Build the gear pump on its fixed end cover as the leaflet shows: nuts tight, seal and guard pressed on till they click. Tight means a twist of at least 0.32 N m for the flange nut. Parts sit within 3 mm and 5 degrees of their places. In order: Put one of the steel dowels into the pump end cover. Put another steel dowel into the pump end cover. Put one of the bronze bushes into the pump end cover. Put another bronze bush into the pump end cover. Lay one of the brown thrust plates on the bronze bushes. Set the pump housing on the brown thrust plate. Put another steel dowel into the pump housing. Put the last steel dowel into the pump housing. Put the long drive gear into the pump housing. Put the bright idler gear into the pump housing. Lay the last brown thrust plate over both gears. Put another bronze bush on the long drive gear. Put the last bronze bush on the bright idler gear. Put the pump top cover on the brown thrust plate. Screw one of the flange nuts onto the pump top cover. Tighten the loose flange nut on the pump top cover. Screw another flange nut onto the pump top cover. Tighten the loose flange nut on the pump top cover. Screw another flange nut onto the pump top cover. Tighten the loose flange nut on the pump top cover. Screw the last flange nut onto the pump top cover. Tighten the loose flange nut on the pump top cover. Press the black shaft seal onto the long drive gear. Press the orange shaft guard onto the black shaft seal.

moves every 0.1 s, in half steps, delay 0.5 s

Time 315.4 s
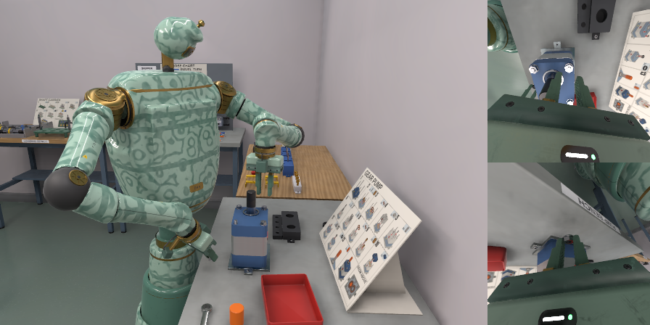C516 R476649482539583541428500569018e406568419 L517607511499600500594501467026e547572573

R500516500
R499512502
R498508499
hold
hold
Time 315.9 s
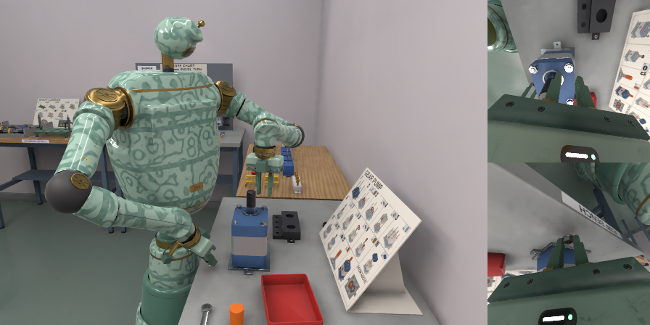C516 R475654481539583541428500569018e406571420 L517607511499600500594501467026e547572573

hold
R500498500499500502511
hold
hold
R499500502
R499490502 L507498503
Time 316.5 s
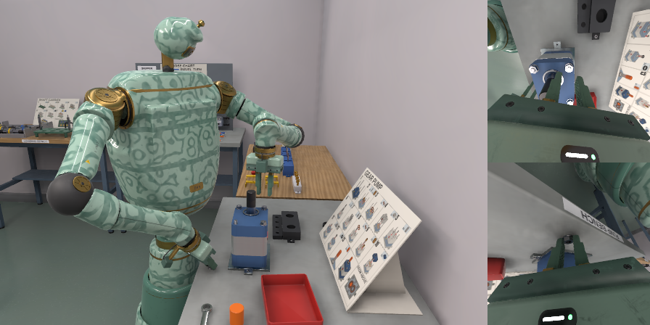C516 R475656481539583541428500569018e406572421 L517607511499600500594501467026e547572573

R499472502500498500500 L525498507
R499450502497488501500 L549496512
R497430503491472505503 L573496518
R497426503485454509500 L589496521e500504546
R494438504482438512500 L593494522
